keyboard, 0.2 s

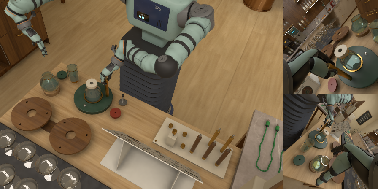R -444 879 938, 0 100 -1, 73 -1 -69, 81, tips 13 -10 103, 18 89 104, 3 90 105. L -104 961 820, -9 100 -2, 68 8 73, 11, tips 13 -27 104, 17 -50 106, 3 -51 105. Base. Camera 1115, 6 79 61, 100 -8 0

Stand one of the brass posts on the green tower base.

L> a1 f4 x11
